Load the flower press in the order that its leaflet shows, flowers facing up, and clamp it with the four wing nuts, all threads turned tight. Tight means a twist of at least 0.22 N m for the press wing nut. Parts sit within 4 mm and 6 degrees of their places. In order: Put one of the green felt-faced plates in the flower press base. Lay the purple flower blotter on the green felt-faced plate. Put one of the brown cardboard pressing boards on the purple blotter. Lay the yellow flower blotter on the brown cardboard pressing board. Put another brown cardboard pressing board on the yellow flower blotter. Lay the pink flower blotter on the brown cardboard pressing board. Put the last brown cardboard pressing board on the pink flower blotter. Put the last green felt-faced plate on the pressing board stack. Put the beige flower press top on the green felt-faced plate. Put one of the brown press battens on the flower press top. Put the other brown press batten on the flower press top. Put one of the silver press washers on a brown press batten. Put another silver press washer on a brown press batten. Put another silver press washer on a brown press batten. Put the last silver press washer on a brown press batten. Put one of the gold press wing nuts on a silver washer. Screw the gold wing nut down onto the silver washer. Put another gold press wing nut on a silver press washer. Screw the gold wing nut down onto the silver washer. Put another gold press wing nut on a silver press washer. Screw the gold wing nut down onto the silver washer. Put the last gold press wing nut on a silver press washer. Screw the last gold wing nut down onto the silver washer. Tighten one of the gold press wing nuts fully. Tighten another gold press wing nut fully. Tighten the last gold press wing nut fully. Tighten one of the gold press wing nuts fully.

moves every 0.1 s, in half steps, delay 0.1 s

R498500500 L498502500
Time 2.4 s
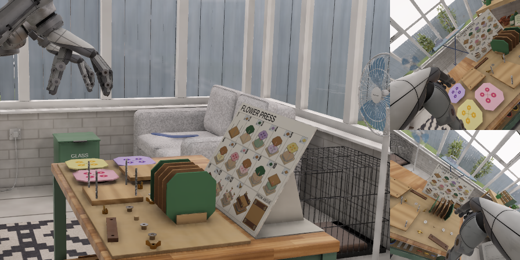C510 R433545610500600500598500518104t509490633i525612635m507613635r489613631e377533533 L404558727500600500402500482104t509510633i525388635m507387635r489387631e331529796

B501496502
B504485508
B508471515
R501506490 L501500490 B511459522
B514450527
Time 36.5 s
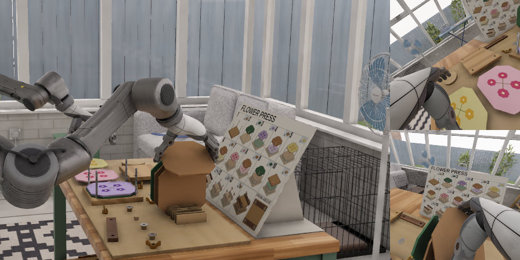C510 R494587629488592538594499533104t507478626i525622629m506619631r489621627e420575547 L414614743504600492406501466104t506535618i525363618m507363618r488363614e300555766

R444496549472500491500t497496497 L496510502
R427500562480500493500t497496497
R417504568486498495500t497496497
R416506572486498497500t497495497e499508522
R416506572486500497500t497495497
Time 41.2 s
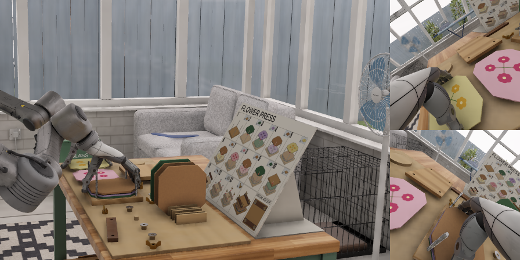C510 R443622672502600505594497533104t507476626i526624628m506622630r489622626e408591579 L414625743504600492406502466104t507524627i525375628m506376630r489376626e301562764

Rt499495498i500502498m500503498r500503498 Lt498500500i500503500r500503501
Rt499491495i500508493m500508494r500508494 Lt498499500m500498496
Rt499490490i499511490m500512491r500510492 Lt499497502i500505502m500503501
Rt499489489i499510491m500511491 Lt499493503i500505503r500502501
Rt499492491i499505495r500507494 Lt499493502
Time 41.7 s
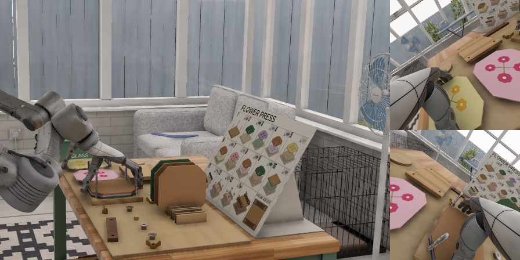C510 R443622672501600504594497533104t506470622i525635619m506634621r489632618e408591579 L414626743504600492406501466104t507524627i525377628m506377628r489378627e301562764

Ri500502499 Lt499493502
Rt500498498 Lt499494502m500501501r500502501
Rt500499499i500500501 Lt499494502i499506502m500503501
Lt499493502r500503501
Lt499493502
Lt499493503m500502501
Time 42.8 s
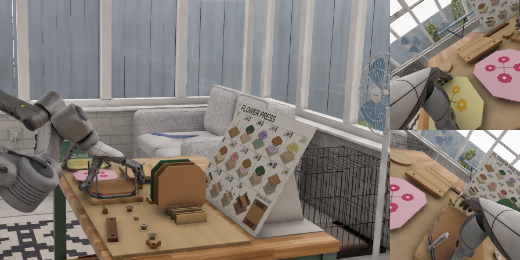C510 R443621672501600504594497533104t506467619i525636618m506636618r489637614e409591579 L414626743505600492406502466104t507523627i525378629m506378629r489379627e301562764

R498426502 L498498502500500500500t499492503
R498404502 L498492502t499492503i500504502
R498396502e534454490 L498476498t499492503
R502394500500500502500e535452486 L501460490t499492503
R521404483510500505500e530468460 L516450463t499492503
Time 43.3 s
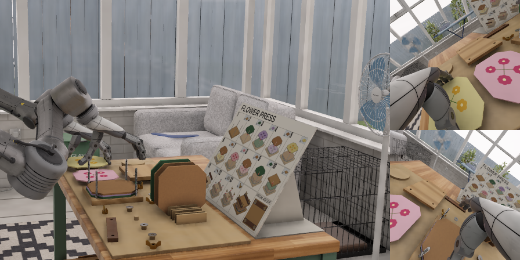C510 R444598672502600505594497533104t506467619i525636618m506636618r489637614e415580583 L414622743505600492406502466104t507523627i525378629m506379629r489379627e301559765

R540422464520500509500e522488429 L529448434t499492503
R558450449529500511500e513508401 L536448414t499492503
R563476443533500512500 L536450410t499492503
R565492441535500512500 L534452412t499492503
R565496443537500512500 L534452414t499492503
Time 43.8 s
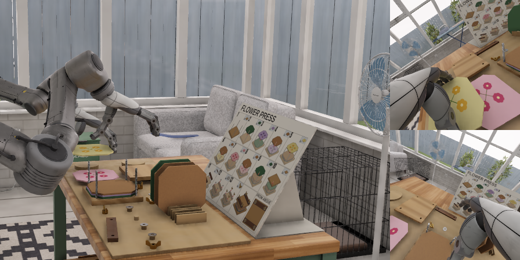C510 R457583661492596528594498533104t506467619i525636618m506636618r489637614e417581566 L423607723505600493406502466104t507523627i525378629m506379629r489379627e316560762

R563498443537500512500 L536460410500502498500t499492503
R565498443537500512500 L537468406t499492503e620512452
R565498441537500514500 L539480404t499492503i499504501e623512442
R565498441535500514500 L539490404t499492503e623516432
R565500443535500512500 L539498400t499492503e622520422
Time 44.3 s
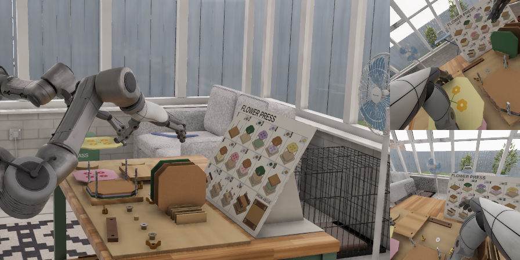C510 R474581646480579557594499533104t506467619i525636618m506636618r489637614e413587550 L433598697505600493406503466104t507523627i525378629m506379629r489379627e338564753

R563500445537502512500 L539502400t499492503e618518414
R559504445537502512500 L537506402t499492503e612516408
R554510451537502512500 L533510408t499492503e600512409
R544524460535500514500 L528520426t499491503
R535536470535500512500 L519526447498502498500t499491503
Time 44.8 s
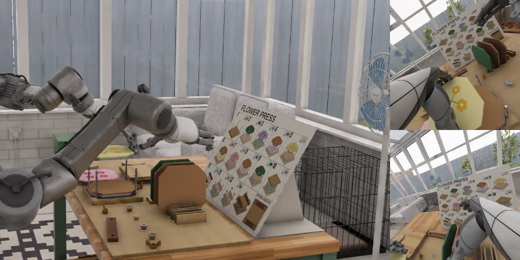C510 R491581631472553580594499533104t506467619i525636618m506636618r489637614e409590543 L444599670505600493406502466104t507523627i525378629m506379629r489379627e358568736

R523550481535502512500 L507520476t498492503i500504502
R513562489535502514500 L500508496t498492503
R504574498535500514500 Lt498492503
R500582500533500512500 Lt498492503
R498574502529500511500 Lt498492503
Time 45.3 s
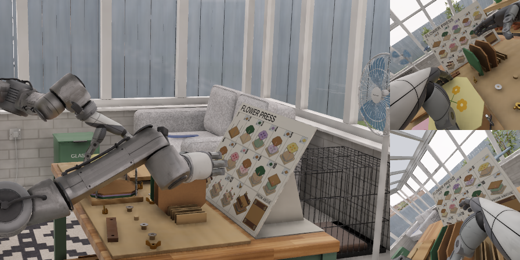C510 R496596628467520592594500534104t506467619i525636618m506636618r489637614e404598549 L446602665506600492406503467104t507523627i525378629m506379629r489379627e359570733

R494556504522500509500 Lt498491503
R492530504512500505500 Lt498491503
R494510502 Lt498491503
Lt498492502
Lt498492502
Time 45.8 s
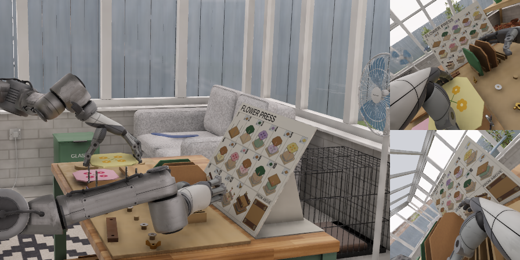C510 R496605628466505594594500534104t506467619i525636618m506636618r489637614e402600554 L446602665506600492406503467104t507522627i525377629m506379629r489379627e359570733

R496500504t500501501i500498502m500499502r500499501 Lt498492502r500503501
R493502512t500503502i500497502m500500501r500498502 L496510502496500500500t498493503
R487504523t499506504i500495503m500498501 L494518504494500498500t498493503
R485506527t500501500i500499500 L496526506t498492503
R485506527t500498499m500499501 L496530504t498491503i500504501
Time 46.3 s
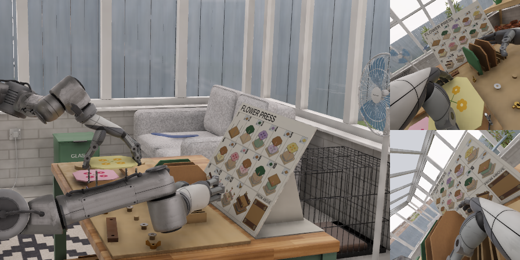C510 R495606632466505594594500534104t507470621i525632621m506635620r489635616e401601555 L445606665506599489406502467104t507523627i525378629m506379629r489379627e357573734

R487506525 L498540502498500500500t498491503
R489506521 L498552500t498492503
R491504514 L498554500t498492503e518520465
L498550502t498492503e520514467
L496538504t498491503
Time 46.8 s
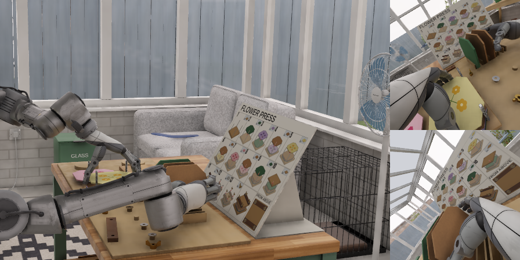C510 R493607636466505594594500534104t506467619i525634620m506635621r489635616e401602558 L446618665506599489406502467104t507523627i525378629m506379629r489379627e355578732

L496526502t498491503
Rt500501500 L498512502t498491503
Lt497492503
Lt497492503
Lt497491503
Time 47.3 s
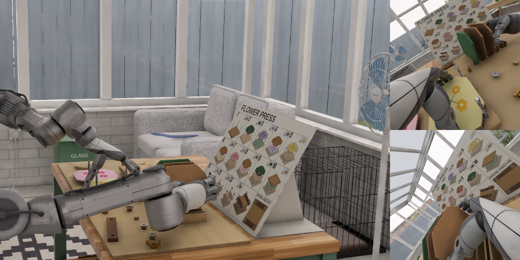C510 R493607636466505594594500534104t506468619i525634620m506635621r489635616e401602558 L446621665506599489406502467104t507523627i525378629m506379629r489379627e354580732

Lt497491503m501501500
Lt497491503
Lt497491503
R494500502 Lt497491503
Lt497491503
Lt497491503m500501501
Lt497491503
Lt497491503
Rt500502504i500497502m500496503r500497503 Lt499496502i500502501m500501500r500502501
Rt501507507i500494506m500492506r500493506 Lt500501500i500500501m500500499r500500501
Rt501510507i500491508m500490508r500490508 Li500499500m500499499r500499500
Rt500501501i500490508m500489508r500489508 Lt500501500i500499499r500499499
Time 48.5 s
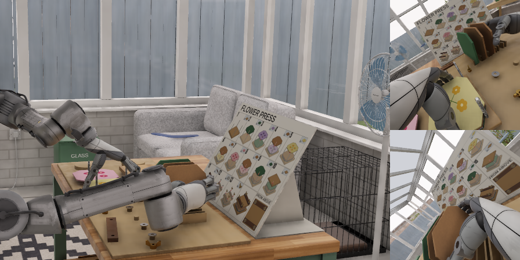C510 R493607636466505594594500534104t507472624i525628625m506627626r489628622e400602557 L446621665506599489406502467104t507525627i525376629m507378629r489378627e354580732

Rt500497497m500495504 Lt500501500m500498499r500499498
Ri500499500m500495503r500497502 Lt500502499i500499498r500499498
Rt500501501i500495502m500499500 Lt500505494i500495495m500495496r500496496
Rt500508505i500494502m500498500 Lt499511488i500489490m500489492r500488490
Rt500509505i500493503 L496502502t499512488i500489491m500489491r500491493
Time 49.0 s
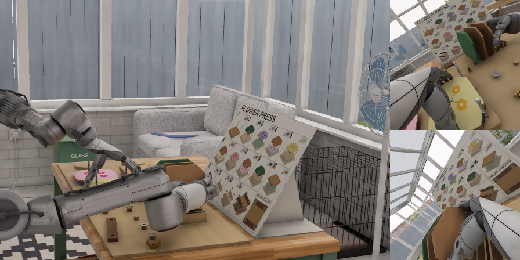C510 R493607636466505594594500534104t507473625i525625628m506620631r489623626e400602557 L446621665506599489406502467104t507525626i525371623m507371624r489372622e354580732

Rt499504502i500493503r500498501 Lt499511491i500493495r500491493
Rt499504502i500492504m500497501r500497501 Lt500505494
Rt499503501 Lt500501499
Rt499504501 Lm499499500
Rt499503501i499492503
Rt498503501
Rt498502501
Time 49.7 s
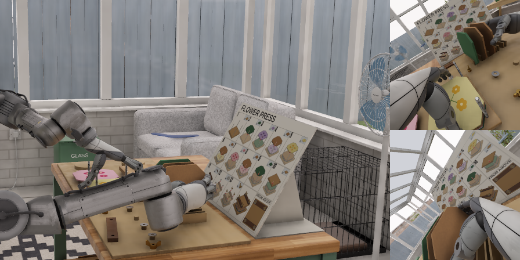C510 R493607636467505594594500533104t507476627i525623629m506619631r489622627e400602557 L445621665506599489406502467104t506535618i525364618m506363618r489363615e354580732

Rt498503501
Rt498503501
Rt498503501
R494500500500500502500t498502501 L498490502
R494498498506500504500t498502501 L498470502
R496492498t498503501 L498442502
R496486498502500502500t498503501 L498418502e549456482
R496474498t498504501 L493408510e548446490
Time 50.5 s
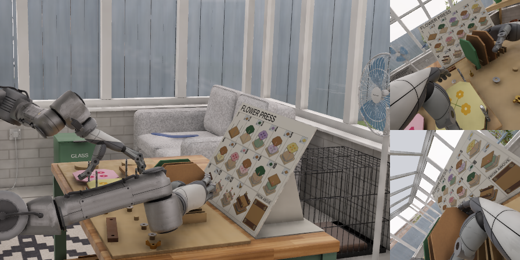C510 R493605636466501594594500534104t507474626i525622629m506618632r489621627e400602558 L446609665506599489406502467104t506535618i525364618m506363618r489363615e356575733

R496462500498500500500t498504501i499494502 L487412525e538448496
R496456502490500497500t498503501 L477436551502498502500e516458509
R496462502476500491500t498503501m501499501 L464470578e489474525
R496472502467500488500t498503501 L457494594502500502500e470482536
R496476504465500488500t498503501 L455504600502500502500e464484536
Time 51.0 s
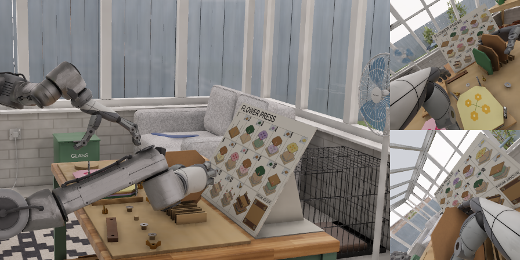C510 R493596635467517593594500533104t507475626i525622629m507618632r489621627e402599552 L439595680506599490406502466104t506535618i525364618m506363618r489363615e348566745

R496480504465500488500t497503501 L455506598502498502500e462486532
R498482502465500486500t497503501m500499500 L457512594e461486528
R496484502465500486500t497503501 L460522588502500502500e465490522
R496484504463500488500t497503501i500495502 L464536582e469498516
R496482506463500488500t497503501 L468548576e472504509
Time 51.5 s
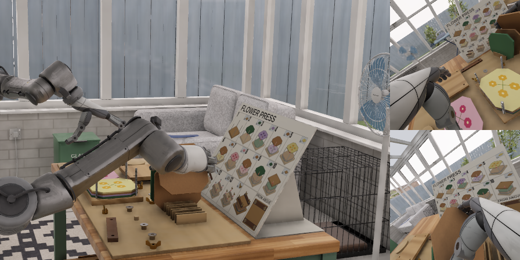C510 R494593635471550582594500533104t507474626i525622629m507618632r489621627e408592547 L428599704505600492406502466104t506535618i525364618m506363618r489363615e328562758

R494484506465500488500t497503501 L471556570
R494484506465500486500t497503501 L477554557
R494486508465500486500t497503501m499499500 L480544543
R494484508463500488500t497503501 L485528529
R492486508463498488500t497503501 L493514514
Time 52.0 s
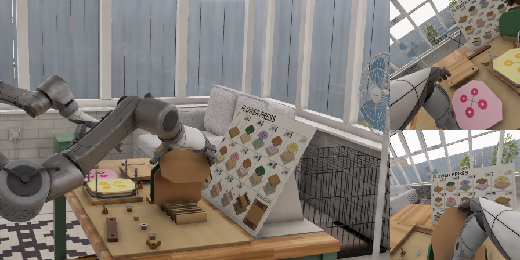C510 R493590636479576561595500533104t507474626i525622629m506618632r489621627e415584548 L423611718504600492406502466104t506535618i525364618m506363618r489363615e315564761

R491486510465498488500t497503501m500499500
R487488513465500488500t497503501
R481488517465500488500t497504501
R475488523463500488500t497504501
R460492534467500488500t497503501
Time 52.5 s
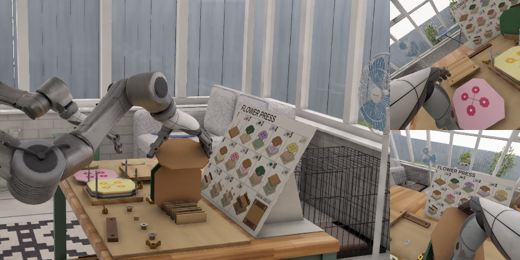C510 R490587638489594533595500533104t507475626i525622629m506618632r489621627e420575553 L423611718505600492406502466104t506535618i525364618m506363618r489363615e315564761

R438500549476498491500t497502500
R423504558482498495500t497503501
R417506562484500495500t497503501
R413506564486500495500t497503501
R413506564486498497500t497503501e497504524
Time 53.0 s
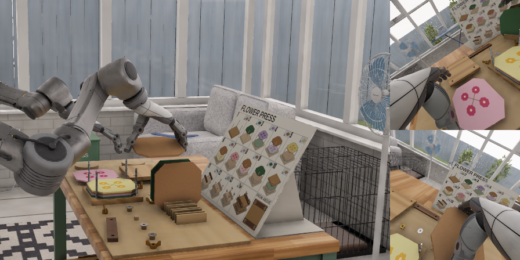C510 R471587652496599516595499533104t507474626i525622629m506618632r489621627e420576565 L423611718505600492406502466104t506535618i525364618m506363618r489363615e315564761

R415506564486498497500t497503501
R417506564486500497500t497503501
R417508562486500497500t497503501
R419516560486500495500t497503501
R434532549488500497500t497503501
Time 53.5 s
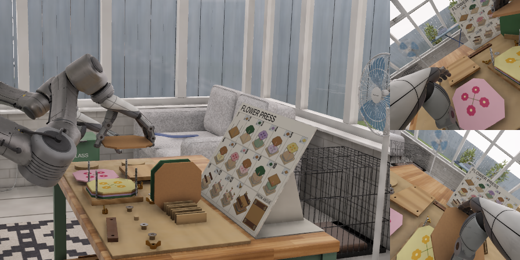C510 R450589668501600503594498533104t507474626i525622629m506618632r489621627e418577582 L423611718505600492406502466104t506535618i525364618m506363618r489363615e315564761

R457552530t497503501
R477560515496498500500t497503501e491530470
R488558507t497503501e494526460
R494540504t497503501
R494520502t497503501
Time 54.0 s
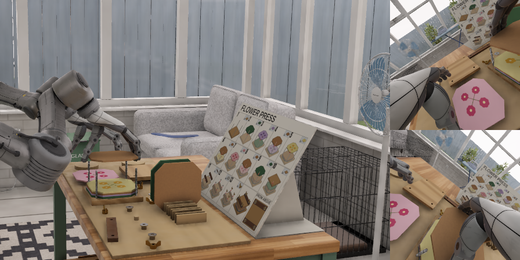C510 R443603672501600499594499533104t507474626i525622629m506618632r489621627e414582585 L423611718505600492406502466104t506535618i525364618m506363618r489363615e315564761

Rt497503501
Rt497503501
Rt497503501
Rt497503501i499496502
Rt497503501
R500500504t497503501
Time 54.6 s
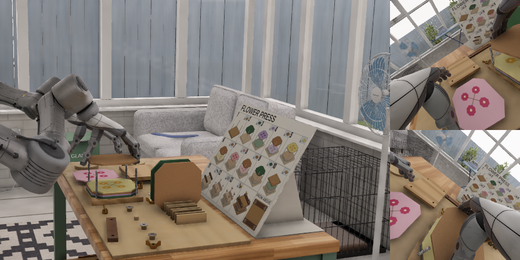C510 R443603672501600499594499534104t507474626i525622629m506618632r489621627e414582585 L423611718505600492406502466104t506535618i525364618m506363618r489363615e315564761

Rt497503501i500495502r501499501
R500502502t497503501
Rt497503501r501498501
Rt497503501r500497501
R498502502502500500500t497503501
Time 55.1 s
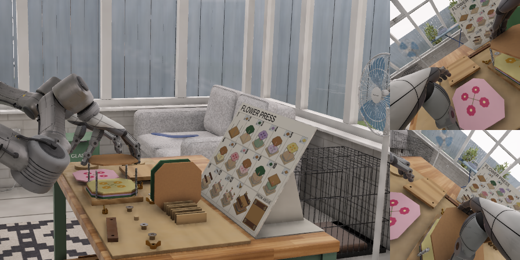C510 R444603672501600499594499534104t507473626i525622629m506618632r490621627e414582585 L423611718505600492406502466104t506535618i525364618m506363618r489363615e315564761

R498508500504500502500t497504501
R498516498506500502500t497504501
R498524498t497503501
R498530500t497503501
R498540502t497503501
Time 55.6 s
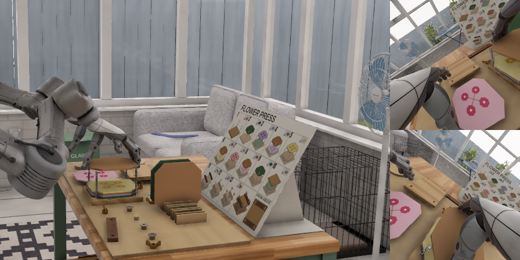C510 R444608672500600502594499534104t507474626i525622629m506618632r489620628e412585582 L423611718505600492406502466104t506535618i525364618m506363618r489363615e315564761

R498548504t497503501
R498550502t497503501
R498546502t497503501
R498538500t497503501e498514460
R498526500t497503501m500498501
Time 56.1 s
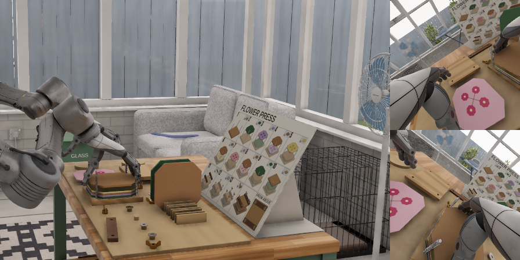C510 R444619672500600502594499534104t507474626i525622629m506619632r489620628e409590580 L423611718505600492406502466104t506535618i525364618m506363618r489363615e315564761

R498512502t497503501
Rt497503501
Rt497503501
Rt497504501
Rt498503501i499497502r500499500
Rt499501500i500499500m500499500
Rt500499500i500500499m500501500r500501500
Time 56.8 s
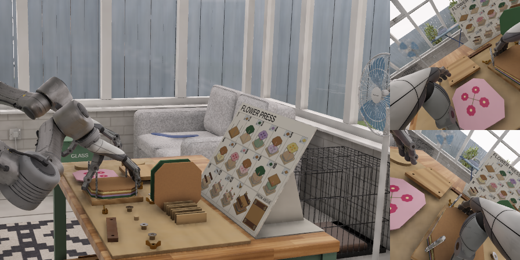C510 R444621672500600502594499534104t507474626i525623629m506619632r489621627e409590580 L423611718505600492406502466104t506535618i525364618m506363618r489363615e315564761

Rm500501499r500501500
Rt500498498i500501499m500501499r500501499
Rt500497497m500501499r500500499
Rt500497495i500503498m500503498r500503498
Rt500494493i500508494m500508494r500508494
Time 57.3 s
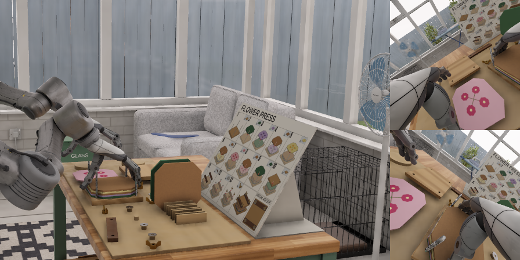C510 R444621672500600502594499534104t506469622i525625627m506621630r489623626e409590580 L423611718505600492406502466104t506535618i525364618m506363618r489363615e315564761

Rt499491491i500512490m500510492r500512490
Rt499492492i500509492m500510491r500508492
Rt500495497m500509493r500507494
Rt500498498
Rt500499499
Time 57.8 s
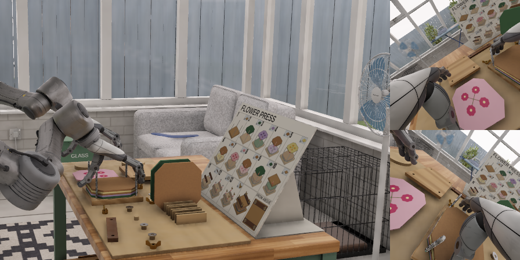C510 R444621672500600502594499534104t506462615i525636618m506636619r489636615e409590580 L423611718505600492406502466104t506535618i525364618m506363618r489363615e315564761

Rt500501500
Rt500502501
Rt500502502
Rt500502501
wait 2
R498480502 Lt500497503i500503503m500504503r500503503
R498452502 L500504498t500498502i499501500m500501500r500504504
R498424502 L505510482t500496502i499502501m500501500r500503503
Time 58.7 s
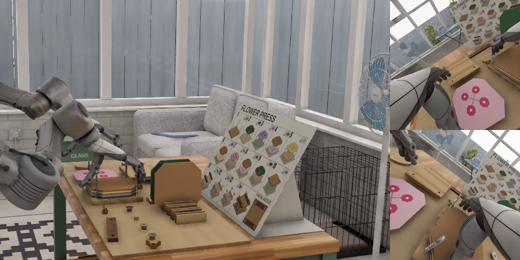C510 R444617672500600502594499534104t506466618i525636618m506636619r489637615e410589581 L423611718505600492406502466104t506533619i525365619m506365620r489365616e316564761

R498408502500500500500e531464484 L512520463t500499500i500503502m500502502
R500398502e533458486 L516528455t500498502i500499500m500499500
R506398498504500502500e531460482 L514534457t500495503i500501500m500501500
R521410483514500505500e526474455 L509538474t500500502i500501501m500502501
R540428468522500509500 L501542490t500499500i500501501m500501501
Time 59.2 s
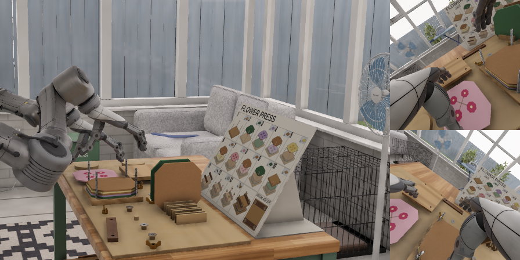C510 R445592671500600506594498534104t506466618i525636618m506637619r489637615e417578582 L426617708504600492406502466104t507529622i525367620m506366620r489367618e322572756

R554454455531500512500 L498544498t499496502i500502502m500502502
R560478453535500514500 L498538500t500501500i500500501m500500501
R562492451535500512500r499500500 L498524504t499500500m501500500
R560496453535500512500 Lt499504498i500500501m500500501
R560498453537500512500 Lt500502499i500501500
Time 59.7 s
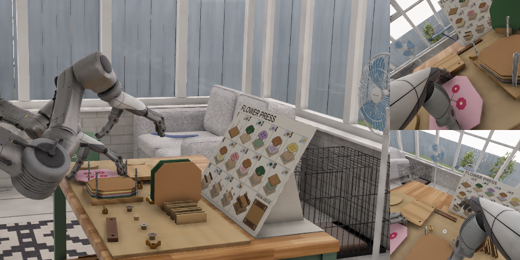C510 R460582659488593534594499534104t506466618i525636618m506637619r489637615e416583565 L427626708504600492406502466104t507529623i525367621m507368622r489367618e321576754

R560500453537502512500 L496502502
R560500451535502512500
R560498453535500512500
R560500453537500512500
R558502455537502512500
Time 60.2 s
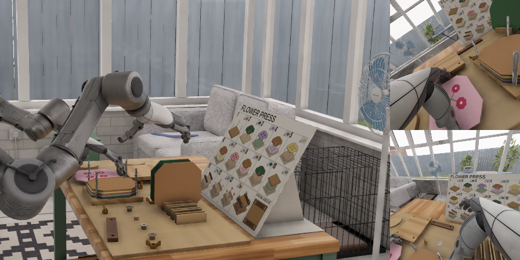C510 R477580647478575563594500534104t506466618i525636618m506637619r488637615e412588552 L426626708505600492406502466104t506531622i525368622m506368623r489367618e321576754

R554506457535502512500
R548514462535502512500
R541524470535502512500
R533538476535500514500
R523550483535500514500
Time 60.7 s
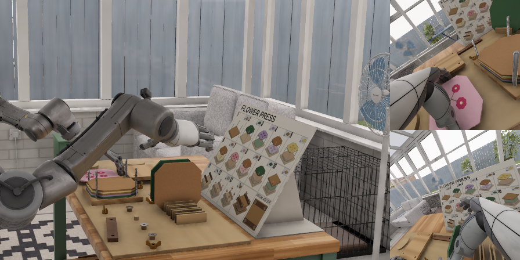C510 R490583637471547583594500534104t506466618i525636618m506637619r488637615e408593549 L426626708505600492406502466104t506531622i525368622m506368623r489367618e321576754

R513560489535502512500
R506574496535502512500
R498580502535502512500
R494572504529500511500
R494556504522500509500
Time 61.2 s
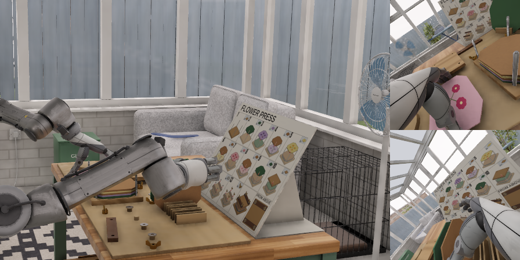C510 R493600636467514593594500533104t506466618i525636618m506637619r488637615e401601555 L426626708505600492406502466104t506531622i525368622m506368623r489367618e321576754

R494530504512500505500
R496510502
hold
hold
hold
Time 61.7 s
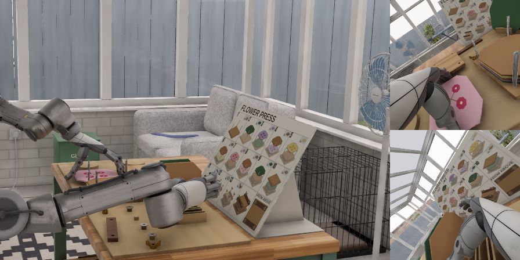C510 R493605636466505594594500534104t506466618i525636618m506637619r488637615e401602557 L426626708505600492406502466104t506531622i525368622m506368623r489367618e321576754

hold
R494500502
hold
R494500500
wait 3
R493502512t500501500r500498502 Lt500497503i500502502m500504503r500504503
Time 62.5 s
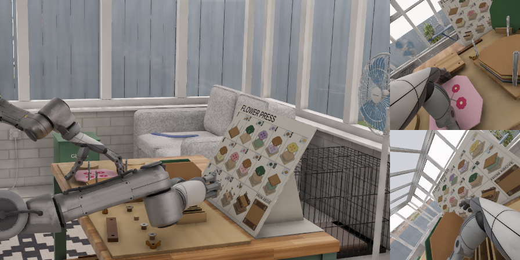C510 R493605636466505594594500534104t506466618i525636618m506637619r488637615e400602557 L426626708505600492406502466104t506531622i525368622m506368623r489367618e321576754

R487504523t500503502i500498501m500499500 Lt501492504i500506505m500508506r500508506
R485506529t500501501i500499501m500498501r500499501 Lt501489504i500509507m500511507r500510507
R487508527t500501501m500499500 Lt501490504i500511508m500511507r500511507
R487506525t499504503i500498501m500498501 Lt500497503i500502502m500501500r500501500
R489506523t500500499i500499501m500499501 Lt499502499i500501499m500500498r500501500
